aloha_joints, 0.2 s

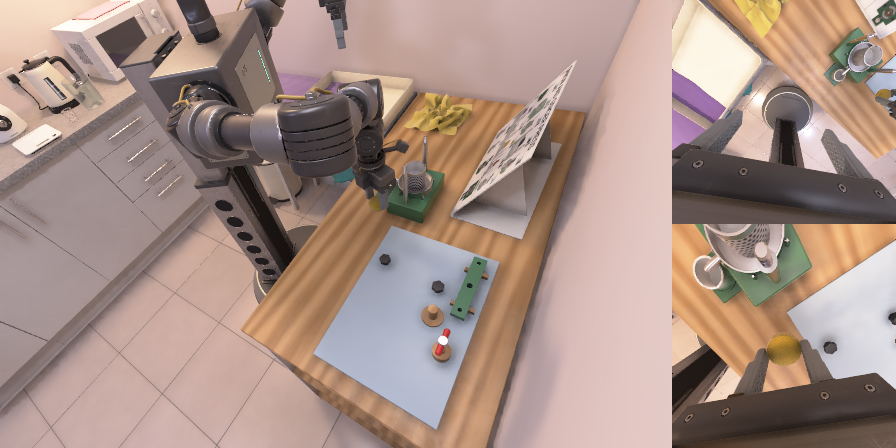R joints 107 36 -116 126 -69 2 136, 430 -248 135, 0 0 -100, 66 -75 0, 46. L joints 134 21 -86 121 -84 45 -166, 367 122 413, 0 0 -100, 0 -100 0, 110. Torso joints 715. Camera 484 -844 766, -19 63 -76, 98 7 -19
[2.331, 0.370, -1.498, 2.115, -1.465, 0.785, -2.895, 1.00, 1.872, 0.635, -2.031, 2.204, -1.209, 0.031, 2.366, 0.41, 0.715]

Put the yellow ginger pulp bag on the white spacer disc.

[2.330, 0.372, -1.498, 2.118, -1.464, 0.783, -2.894, 1.00, 1.951, 0.537, -1.965, 2.253, -1.222, 0.130, 2.529, 0.38, 0.715]
